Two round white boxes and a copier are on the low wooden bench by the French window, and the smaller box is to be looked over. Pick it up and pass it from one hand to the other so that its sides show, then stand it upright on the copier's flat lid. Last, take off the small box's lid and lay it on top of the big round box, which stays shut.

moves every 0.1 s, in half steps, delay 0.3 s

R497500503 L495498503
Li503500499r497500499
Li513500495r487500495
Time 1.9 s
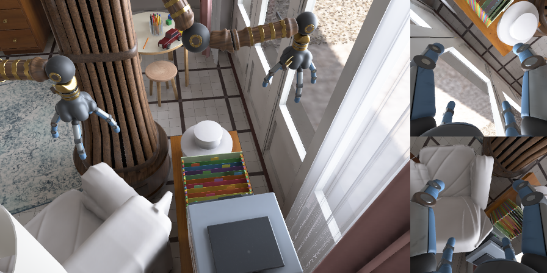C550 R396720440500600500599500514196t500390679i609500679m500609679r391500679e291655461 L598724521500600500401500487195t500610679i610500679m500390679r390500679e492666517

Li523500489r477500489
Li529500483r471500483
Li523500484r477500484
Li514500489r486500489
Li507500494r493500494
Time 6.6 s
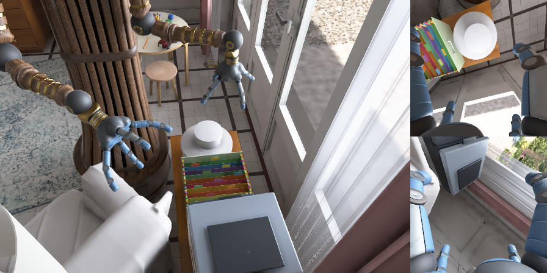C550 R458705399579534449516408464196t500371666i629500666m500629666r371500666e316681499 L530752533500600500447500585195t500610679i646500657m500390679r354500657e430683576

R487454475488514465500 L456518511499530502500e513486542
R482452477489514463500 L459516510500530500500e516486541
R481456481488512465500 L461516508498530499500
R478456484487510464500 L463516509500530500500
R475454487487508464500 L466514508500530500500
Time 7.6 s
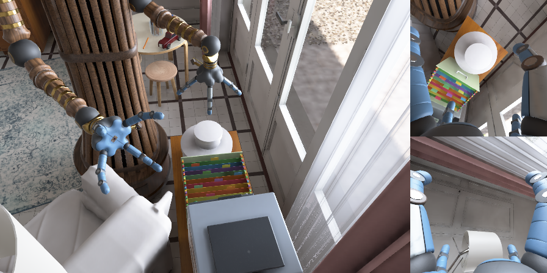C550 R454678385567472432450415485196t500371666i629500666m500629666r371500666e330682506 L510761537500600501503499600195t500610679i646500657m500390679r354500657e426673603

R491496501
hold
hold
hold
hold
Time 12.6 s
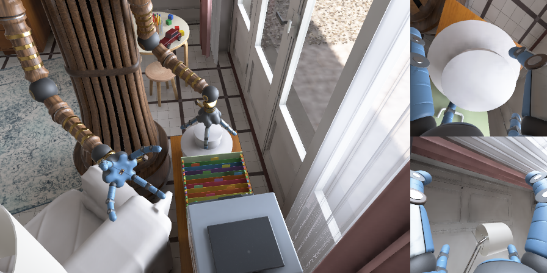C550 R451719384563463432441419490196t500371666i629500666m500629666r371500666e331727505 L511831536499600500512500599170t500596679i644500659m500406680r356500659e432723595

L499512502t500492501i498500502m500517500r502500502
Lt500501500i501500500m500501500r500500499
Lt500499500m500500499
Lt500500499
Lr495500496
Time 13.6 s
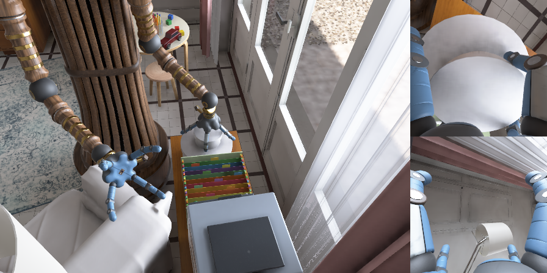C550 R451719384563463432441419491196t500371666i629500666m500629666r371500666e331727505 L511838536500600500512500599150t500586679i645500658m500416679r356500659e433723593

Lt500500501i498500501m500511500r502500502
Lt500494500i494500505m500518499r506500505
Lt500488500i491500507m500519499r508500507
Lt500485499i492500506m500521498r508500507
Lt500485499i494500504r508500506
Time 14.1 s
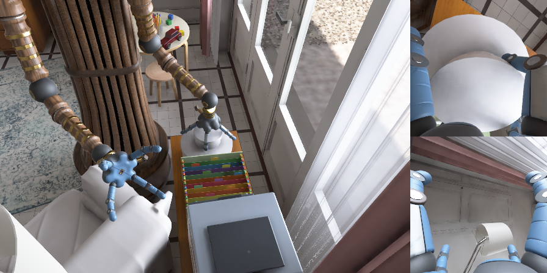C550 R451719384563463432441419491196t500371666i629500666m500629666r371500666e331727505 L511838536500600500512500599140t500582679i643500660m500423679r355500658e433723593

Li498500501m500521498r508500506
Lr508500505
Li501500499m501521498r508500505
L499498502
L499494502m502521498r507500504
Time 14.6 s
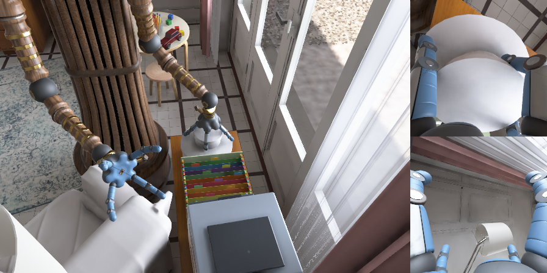C550 R451719384563463432441419491196t500371666i629500666m500629666r371500666e331727505 L511838536500600500512500599135t500579678i628500672m499425679r367500668e433723593

L500484500
L498472499501502498500
L499458497499506496500i502500499r504500502
L501440492499512496500
L501424484498518493500
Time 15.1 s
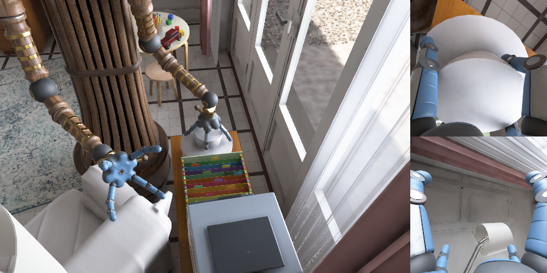C550 R451719384563463432441419491196t500371666i629500666m500629666r371500666e331727505 L512836535500600500512500599135t500579678i627500672m499425679r377500674e433723594

L503412478499524489500t500487500r503500501
L505408472499528489500
L508410463497530489500
L512418451497532489500r503500501
L516426440498532487500e532514475
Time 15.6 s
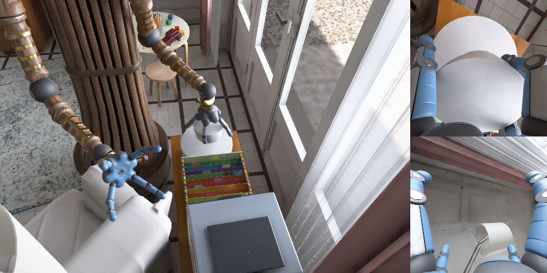C550 R451719384563462432441419491196t500371666i629500666m500629666r371500666e331727505 L512816531507600499529499596135t500579678i629500671m500425679r381500676e432718603

L519434428496530486500
L522440421496530488500
L521444416496532488500
L522444415496532486500
L521444416496530486500
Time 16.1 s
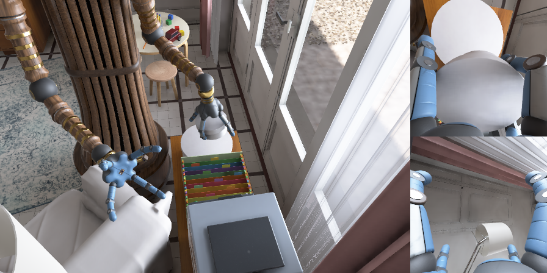C550 R451719384563463432441419491196t500371666i629500666m500629666r371500666e331727505 L517794514518598493556496583135t500579679i629500671m500425679r385500677e439719602

L523444417496530486500
L521446416497530489500
L518446413499530491500
L517448415500530494500
L514450420503528497500
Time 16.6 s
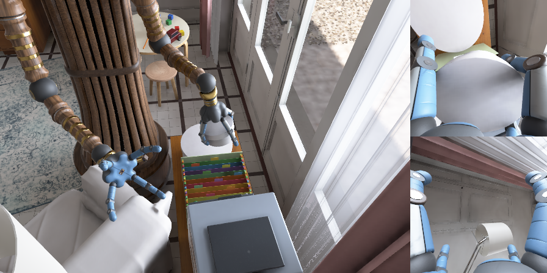C550 R451719384563463432441419491196t500371666i629500666m500629666r371500666e331727505 L524779490525595484578490562135t500579679i629500671m500425679r385500677e448725587

L512454424505524497500
L508460431505522497500
L505464439505520497500
L506464437505520497500
R497500503 L509458429505522497500e473482333
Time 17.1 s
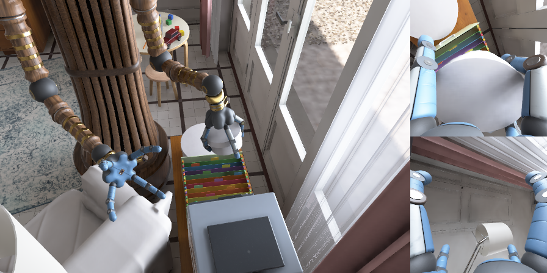C550 R451719384563463432441419490196t500371666i629500666m500629666r371500666e331727505 L529765466523595479591487539135t500579679i629500671m500425679r385500677e447731555

R499502504 L510456423505524497500
R506504508500498500500 L509456416506526500500
R514506515499494502500 L501462408510528501500
R526512523498490506500 L492470403512530502500
R539518530497488508500 L482480401513530504500
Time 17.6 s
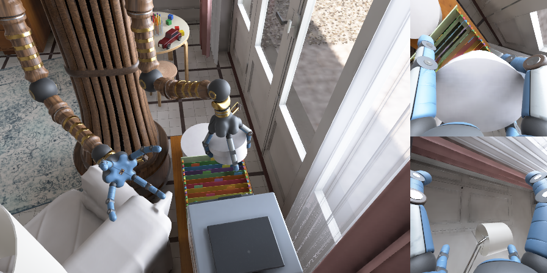C550 R452719384563463432442419490196t500371666i629500666m500629666r371500666e331727505 L532755447518596480598485516135t500579679i629500671m500425679r385500677e442727518

R549520537497486509500 L476488401515528505500e521440391
R555524543497484509500 L469494401515528507500e523436398
R556524542497484509500 L467496403515530507500e529434406
R558522540499482510500 L471498410513528506500e534434416
R563520538504480508500 L476498427511522506500e533440431
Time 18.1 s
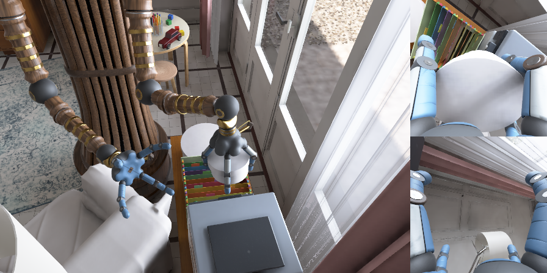C550 R463724392572466439448416486196t500371666i629500666m500629666r371500666e332726502 L528749419508599489599491486135t500579679i629500671m500425679r385500677e445713489

R565518532509478503500 L480496447507516504500e531448445
R569512527515476501500 L487496470504508501500
R568508523519476500500 L494498487500504500500
R561506518521478499500
R552506515519480500500
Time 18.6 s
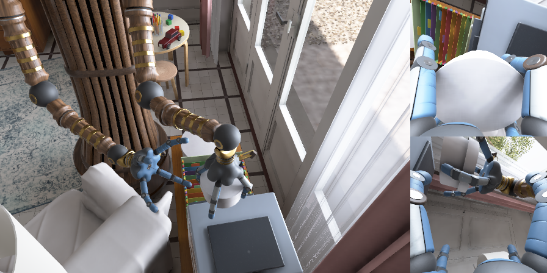C550 R482730402583472452456414474196t500371666i629500666m500629666r371500666e338722492 L521749398500600500593500464135t500579679i629500671m500425679r385500677e450701475

R536504512513486500500
R521500507508490501500
R506500506
L495498503
R494502504500500500500
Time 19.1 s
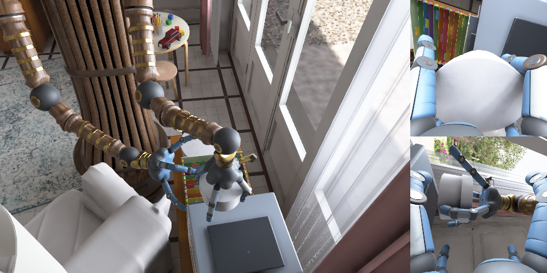C550 R497732406590477463461421454196t500371666i629500666m500629666r371500666e345715482 L521749397500600500593500463135t500579679i629500671m500425679r385500677e450701475

hold
R499500504
R504498501504498499500
R511494497509496497500
R523490493515496494500
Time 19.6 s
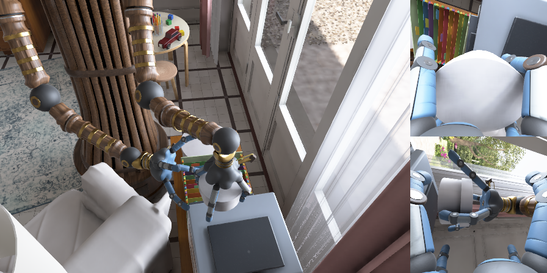C550 R498731406590477464461421452196t500371666i629500666m500629666r371500666e345715481 L521749397500600500593500463135t500579679i629500671m500425679r385500677e449701475

R535488490517496493500
R538490487515496494500
R538492487509498497500t500504503i497500502m500497502r503500502
R530492491t500510507i491500506m500491506r509500506
R523494495t500513509i488500508m500488508r512500508
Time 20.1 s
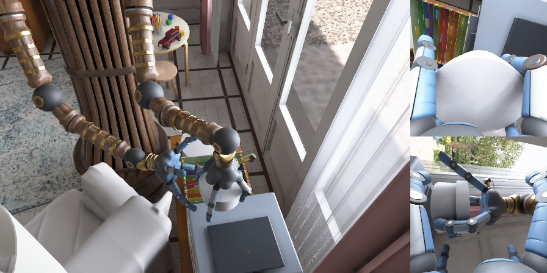C550 R505730403591477465459429442196t500371666i629500666m500629666r371500666e354709477 L521749397500600500593500463135t500579679i629500671m500425679r385500677e449701475

R515496499t500511508i487500509m500487509r513500509
R508498501t500509506i489500507m500489507r511500507
R501500503t500508504i490500505m500490505r510500505
Rt500503501i494500503m500495503r501500500
Ri496500502m500496502r498500499
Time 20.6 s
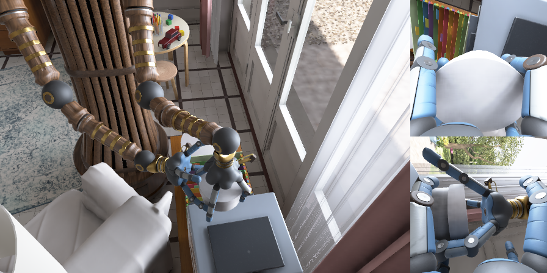C550 R514728400591477464459431440196t500384676i617500675m500617675r383500675e364703474 L521749397500600500593500463135t500579679i629500671m500425679r385500677e449701475

Rt500501499i493500502m500493502r509499503
Rt500516504i473500507m500472507r531500509
Rt500529507i454500507m500454507r550500510
Ri460500505m500460505r546498508 L499500502
Rt500523506i480500500m500480500r536492505
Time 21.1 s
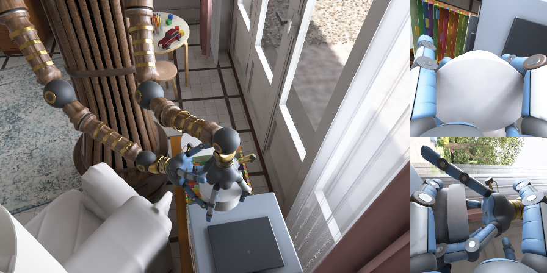C550 R514728400591477464459431440196t500389677i606500680m500606680r388500677e364702474 L521749397500600500593500463135t500579679i629500671m500425679r385500677e449701475

Rt500515504i495502499m501495499r520488503 L497502503
Rt500511503i502502498m501502498r512487501
Rt500508502i506502498m502506498r509488501
Rt500510503i503501499m502502499r513487502
Ri500499500m500499500r515489504
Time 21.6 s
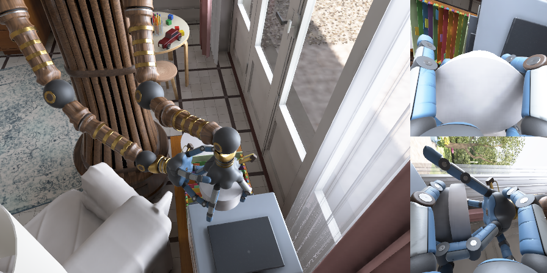C550 R514729400591478464460431440176t500392679i587500684m499587684r396506680e364703474 L521749397500600499593499463135t500580679i630500671m500425678r385500677e449701475

hold
Lm499521499
hold
hold
Lt500491500i501500499m500514500
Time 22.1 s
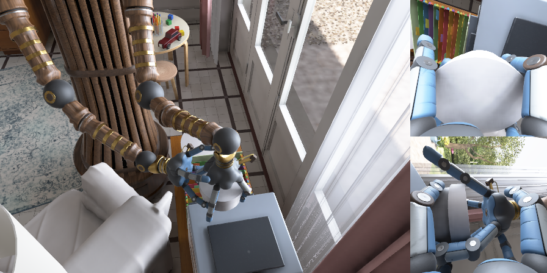C550 R514729400591477464459431440178t500391679i589500683m500589683r393503678e364702474 L521749397500600500593500463136t500580679i630500671m500425678r385500677e450701474

Lt500498500i499500500m500503500
Lt500501500i501500500m500499500
Lt500501500i501500500m500499500
Lt500502500m500498500
Lt500502500m500498500
Lt500506500i503500498m500491500r491500496
Lt500511500i507500495m500485500r483500491
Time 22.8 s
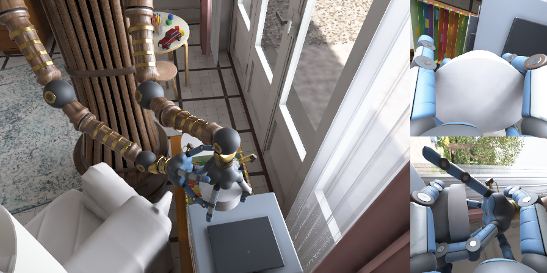C550 R514729400591477464459431440178t500391679i589500683m500588683r393503678e364702474 L521749397500600500593500463141t500583678i630500671m500422678r385500677e450701474

Lt500513500i516500487m500480499r480500488
Lt500511500i509500493m500486500r484500489
Lt500505500m500493500r485500489
Li505500496m500499500
Lr493500494
Li505500496m500501500r497500497
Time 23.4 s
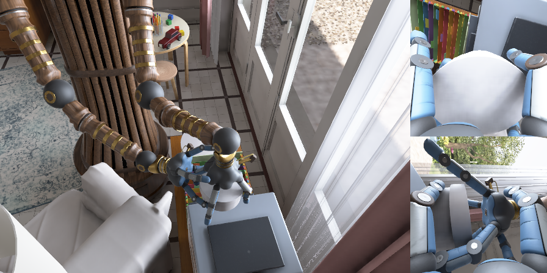C550 R514728400591477464459431440178t500391679i589500683m500588683r393503678e364702474 L521749397500600500593500463176t500598679i639500664m500402678r364500665e450701475

Rt501511503r515490503 Li505500496
hold
hold
R495496503 L498490499t500503500i502500498m500497500
R494492500 L499478496t500509500m500491500
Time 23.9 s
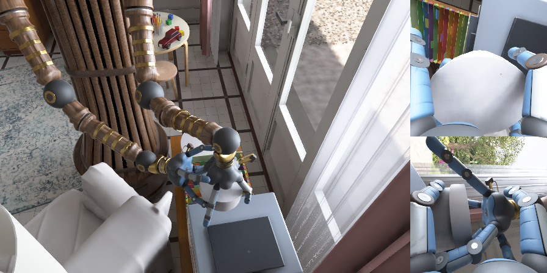C550 R514729400591477464459431440178t500391679i589500683m500588683r393503678e364702474 L521749397500600500593500463176t500598679i644500659m500402678r355500658e449701475

R496486494t501511503i498502500m500502500r516489504 L499460491t500510500m500489500
R495484490t501510503m499500500 L498442487
R496482486t502510503i494499501r515489504 L500424481t500504500
R495484484t502510503i489497502m499494501r514490504 L501414479i503500497
R497482482t502510504i487498503m500492502 L502414480501500498500e524440453
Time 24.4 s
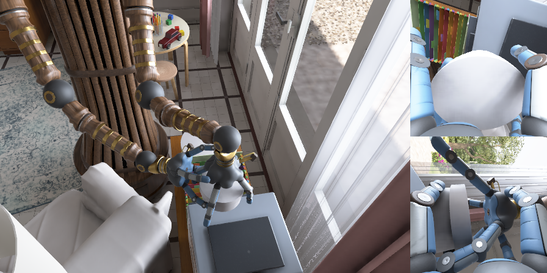C550 R515726398590477464459431440182t500392679i594503682m501593682r392503678e365701473 L521743395500600500593500463195t500607679i644500660m500392678r355500658e450698472

R499472485t502511503i498499500r515491504 L505420485498498493500
R499474489500502500500t502511503 L505428491496496486500
R498476493t502510503 L507434498494494479500
R499476496500502500500t502510503 L507440504492492472500
R499478496500504500500t502510503 L508444507490490467500
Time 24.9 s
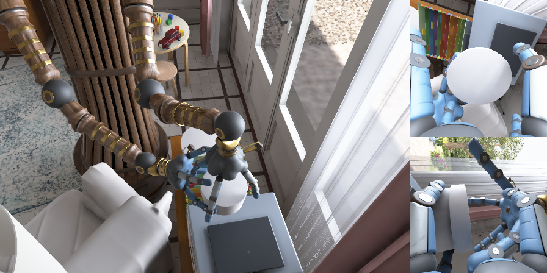C550 R516720391590477464459431440177t500392679i586501683m500588683r392503678e366698469 L523721389504600498593496464195t500610679i644500660m500390678r355500658e452689464

R501480498500504500500t502510503 L508446507488490465500e489510507
R501480498500504500500t502510503 L510446509490492465500e489510507
R499478496500504500500t502510503 L510446509490492465500
R501480496500504500500t502510503 L510448508490490465500
R501480496500504500500t502510503 L510448508488490465500
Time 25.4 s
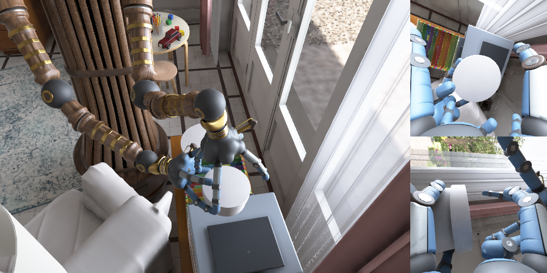C550 R517714388589477461457431442177t500392679i588500683m500588683r392503678e367697469 L527705390532594491590466474195t500610679i644500660m500390678r355500658e446694467

R501480496500504500500t502510503 L510448508487490468500
R501478498500504500500t502510503 L514448502489488477500
R503476497500506500500t502510503 L518448497488488485500
R504474495502506501500t502510503 L520452492484488499500
R506472496500504500500t502510503 L522452484480488510500
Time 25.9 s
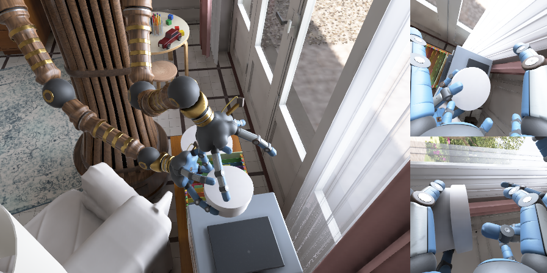C550 R519709385588477458455431444177t500392679i588500683m500588683r392503678e368696469 L531689391560579486578438487195t500610679i644500660m500390678r355500658e444699471

R504472493500506500500t502510503 L525452481479486518500e522434446
R504470493501506498500t502510503 L526452479479486525500
R506472496501506498500t502510503 L524452478479488527500
R504470493500506500500t502510503 L526452479479486527500
R506470496500506500500t502510503 L526452479479486527500
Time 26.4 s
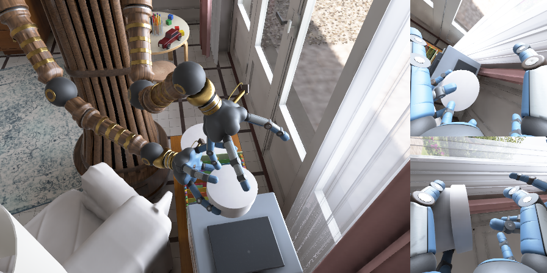C550 R521701381585477453452431446177t500392679i588500683m500588683r392503678e371695470 L538676386557580480582444508195t500610679i644500660m500390678r355500658e447686461

R504468493500506500500t502510503 L526452479479488527500
R506468494500506500500t502510503 L525452477479488527500
R506468494501506498500t502510503 L525452477479486527500
R506468496501506498500t502510503 L525452477479486527500
R508468496502506501500t502510503 L525452477480486527500e547416480
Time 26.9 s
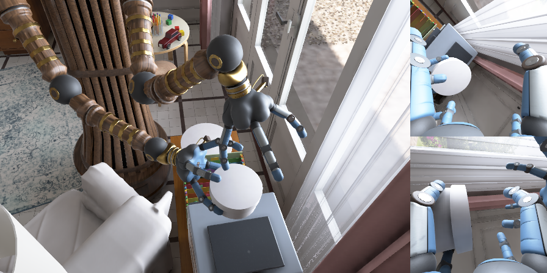C550 R523693377582477448449431449177t500392679i588500683m500588683r392503678e376693471 L546664379537588469591471528195t500610679i644500660m500390678r355500658e454666450

R508468496502506501500t502510503 L525452477480486527500e549416485
R507468498501506498500t502510503 L523452474480488527500e551418492
R506468496501506498500t502510503 L523454476480486527500
R507470498500506500500t502510503 L521456475480484527500
R505472497500506500500t502510503 L515464473483484526500
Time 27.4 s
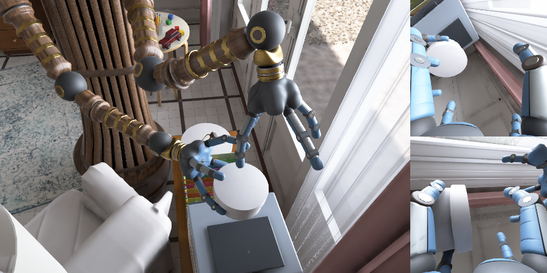C550 R526685373579477443446431452177t500392679i588500683m500588683r392503678e381689473 L552651371518588457590503544195t500610679i644500660m500390678r355500658e462645444

R506472502t502510503 L509468473484480524500
R503474503501504498500t502510503 L499474472486478523500
R501480503t502510503 L490482472491476522500
R503480509500502500500t502510503 L490486473492478518500
R501474509500502500500t502510503 L490490478493480515500
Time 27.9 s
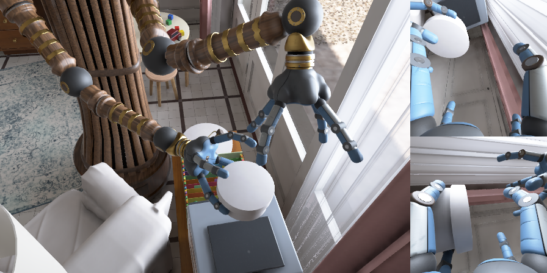C550 R528678369576477439443431455177t500392679i588500683m500588683r392503678e386685474 L557641362504583444577533555195t500610679i644500660m500390678r355500658e469630443

R503480511t502510503 L492492485496486511500
R500482513501500498500t502510503 L494494494497492508500
Rt502510503
Rt502510503 L497500503498498499500
Rt502510503
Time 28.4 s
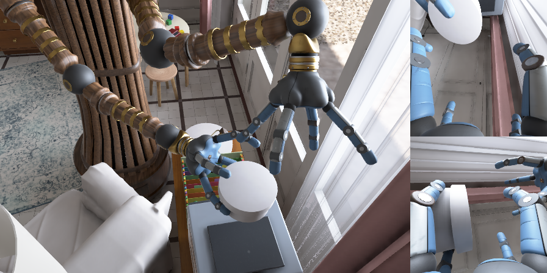C550 R529675367575478438443431456177t500392679i588500683m500588683r392503678e388683474 L555637355501580440559548565195t500610679i644500660m500390678r355500658e468625443

Rt502510503
Rt502510503
Rt502510503
R499486516t502510503
R498484518t502510503
R498484520t502510503 L496498505
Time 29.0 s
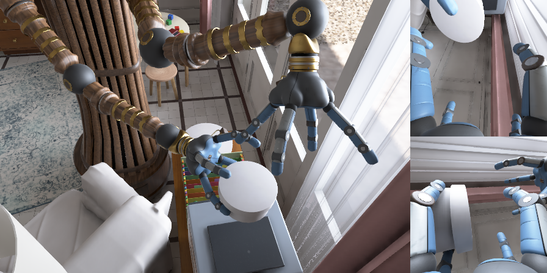C550 R529675367575478437442431456177t500392679i588500683m500588683r392503678e388683474 L555637354501580439558549565195t500610679i644500660m500390678r355500658e467626443

R500486519t502510503r516491505
R501488517t502510503
Rt502510503
Rt502510503r516491504
Rt502510503
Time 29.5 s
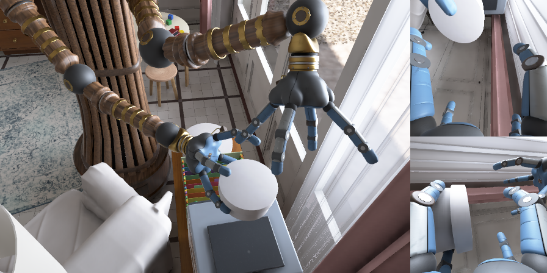C550 R529673367575477437442431456177t500392679i588500683m500588683r392503678e389684475 L555637355501580439558549565195t500610679i644500660m500390678r355500658e467626443

R497498516t502510503 L497502503
R499506516t502510503e525460477 L497508503e539496511
R499514515t502510503e525468477 L497518503e539506511
R498524512t502510503e526478477 L497526503e539518511
R499530515t502510503e526484479 L499534504e539526511
R499538516t502510503e524488478 L497540503e539534511
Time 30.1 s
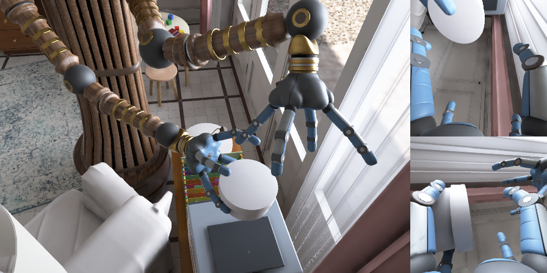C550 R529675368575477437442431456177t500392679i588500683m500588683r392503678e388686475 L555640354501580440558549565195t500610679i644500660m500390678r355500658e467628443

R499544515t502510503e525486477 L496546505e536538512
R498546514t502510503e525488477 L498548506e537538510
R498542514t502510503e526488477 L497544503e539536511
R498536514t502510503e526488479 L497538503e539534511
R498530514t502510503e525490481 L496536505e539532511
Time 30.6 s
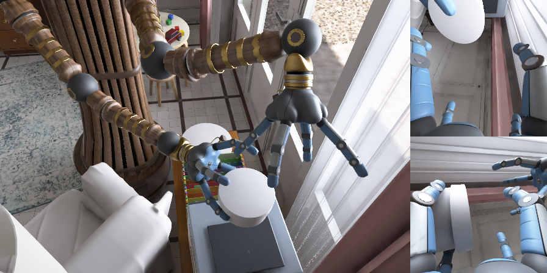C550 R529687368575477437442431456177t500392679i588500683m500588683r392503678e388696475 L555652355501580439558549565195t500610679i644500660m500390678r355500658e467639443

R498532514t502510503e525490481 L496536505e539532511
R499538515t502510503e526490479 L497540503e537532510
R498540514t502510503e526492479 L499542504e537534510
R498536514t502510503e525492481 L497540503e539534511
R498534514t502510503e525492481 L497536503e537532510
